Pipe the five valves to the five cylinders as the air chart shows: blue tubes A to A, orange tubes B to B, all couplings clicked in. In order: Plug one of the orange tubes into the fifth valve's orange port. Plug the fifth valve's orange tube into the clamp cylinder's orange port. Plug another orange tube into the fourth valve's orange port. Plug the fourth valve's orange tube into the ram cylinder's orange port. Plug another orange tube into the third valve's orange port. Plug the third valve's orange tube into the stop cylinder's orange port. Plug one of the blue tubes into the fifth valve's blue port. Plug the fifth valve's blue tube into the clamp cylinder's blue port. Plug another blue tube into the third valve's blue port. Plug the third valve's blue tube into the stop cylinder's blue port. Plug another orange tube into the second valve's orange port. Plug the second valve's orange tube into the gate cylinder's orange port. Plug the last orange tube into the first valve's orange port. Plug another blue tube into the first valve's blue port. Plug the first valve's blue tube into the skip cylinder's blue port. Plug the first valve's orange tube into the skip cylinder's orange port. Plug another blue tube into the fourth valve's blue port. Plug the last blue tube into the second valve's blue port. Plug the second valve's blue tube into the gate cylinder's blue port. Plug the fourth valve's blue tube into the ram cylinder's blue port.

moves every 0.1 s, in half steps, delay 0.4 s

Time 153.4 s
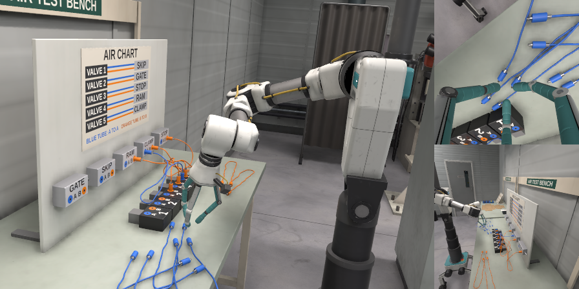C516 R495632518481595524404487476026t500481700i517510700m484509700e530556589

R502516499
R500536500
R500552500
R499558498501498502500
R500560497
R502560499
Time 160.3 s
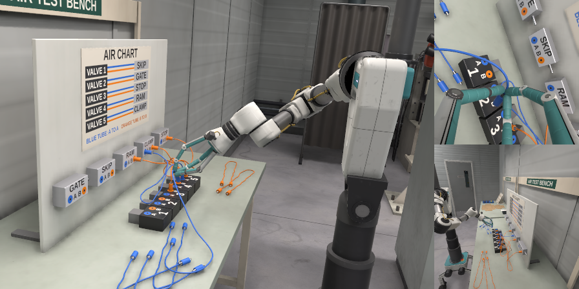C516 R479612564425566501469463588002t500490699i502502700m494505698e594558630

R483514551471534525500e546556477
R483522548471534525500e550574466
R483526548474534525500e552594450
R485536541477532522500e556608434
R489544536482528518500e557612422
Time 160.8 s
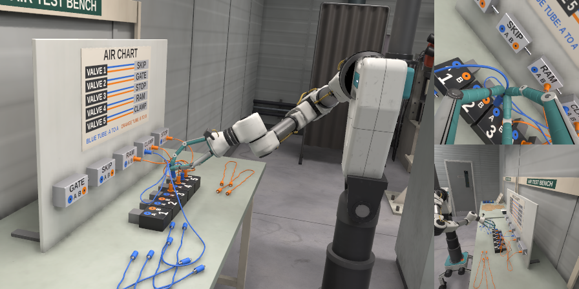C516 R475612576416553508496478598002t500490699i502502700m494505698e601561630

R495550528488520513500e551596425
R500548518e543574437
R501536510e530546458
Re517524477
hold
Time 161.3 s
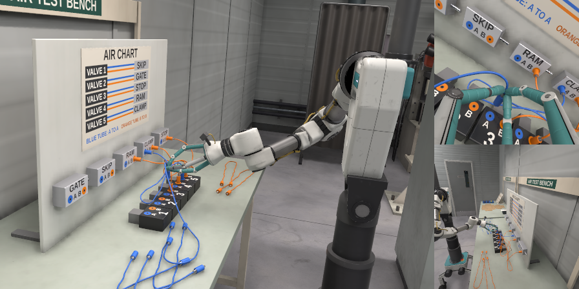C516 R471617586411543518519498598002t500490699i502502700m494505698e610579620

hold
hold
R502506496500500503500
R505518496500500506500e522522476
R505528496499500508500e532536460
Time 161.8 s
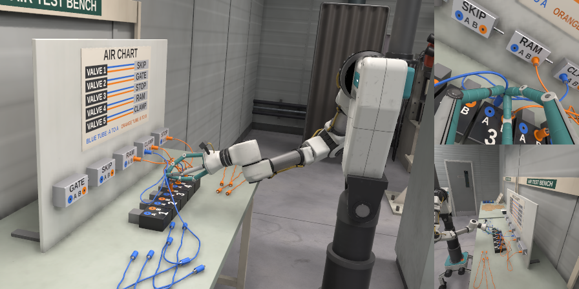C516 R470624589411541521524501597002t500490699i502502700m494505698e615589612

R506532495499500508500e535542452
R505526496499500508500e528536455
R503520497e523528462
R502516499e517524467
R502514499e514520473
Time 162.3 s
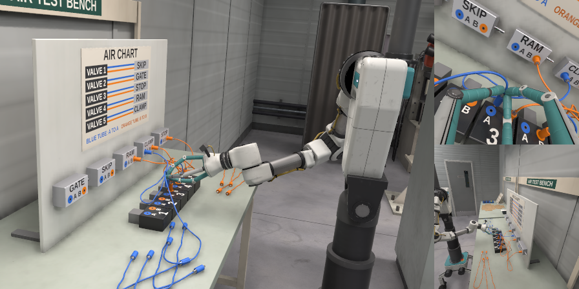C516 R470626589410539521524502597002t500490699i502502700m494505698e617592609

R502510496e509514479
Re507506489
hold
hold
hold
